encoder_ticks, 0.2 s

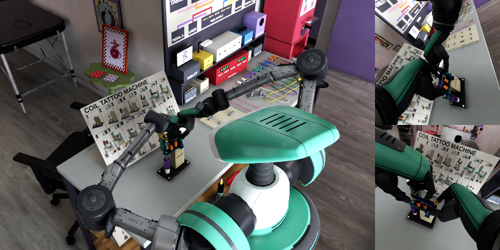R joints -15 130 16 129 86 -19 76, 464 -150 1061, 2 43 -90, 100 4 4, 3, tips 15 34 124, 16 60 125, 6 45 63, -10 43 56, -22 42 51. L joints 99 28 -83 106 82 -56 21, 452 -96 1090, 6 -11 -99, -49 86 -13, 20, tips 15 -22 124, 15 -71 126, 6 -43 74, -10 -40 66, -22 -39 60. Torso joints 279. Base. Camera -223 566 1950, 51 -56 -65, -74 -67 0
1880,3530,2230,3510,3022,1832,2916,3,15,34,124,16,60,125,6,45,63,-10,43,56,-22,42,51,3179,2371,1105,3250,2978,1414,2291,20,15,-22,124,15,-71,126,6,-43,74,-10,-40,66,-22,-39,60,279,0,0,2048

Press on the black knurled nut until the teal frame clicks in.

1879,3530,2230,3509,3025,1832,2913,0,16,52,117,19,40,117,6,45,63,-10,43,56,-21,42,51,3174,2369,1101,3248,2973,1416,2291,20,15,-22,124,15,-71,126,6,-43,74,-10,-40,66,-21,-39,60,278,0,0,2048
